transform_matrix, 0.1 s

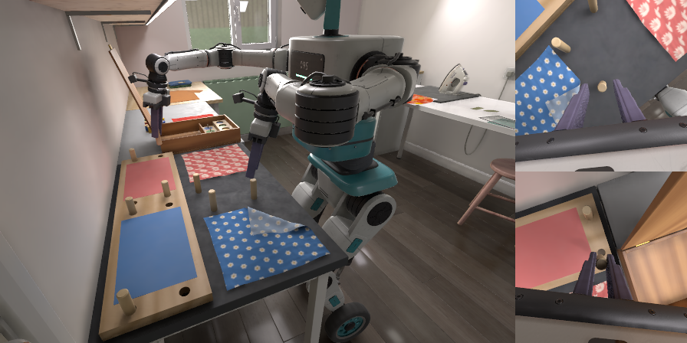R 614 -320 125, 22 -9 -97, -39 -92 0, 18. L 338 69 106, 21 -12 -97, -50 -87 0, 45. Base. Camera 523 722 475, -26 -84 -49, -95 31 -3
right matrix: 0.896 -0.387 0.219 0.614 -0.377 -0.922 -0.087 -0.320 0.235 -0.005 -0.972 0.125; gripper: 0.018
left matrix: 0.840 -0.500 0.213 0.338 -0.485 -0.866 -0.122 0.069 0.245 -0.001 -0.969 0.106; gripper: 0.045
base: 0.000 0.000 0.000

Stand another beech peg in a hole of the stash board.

right matrix: 0.879 -0.427 0.213 0.621 -0.414 -0.904 -0.105 -0.327 0.238 0.004 -0.971 0.092; gripper: 0.014
left matrix: 0.840 -0.500 0.213 0.338 -0.485 -0.866 -0.122 0.069 0.245 -0.001 -0.970 0.106
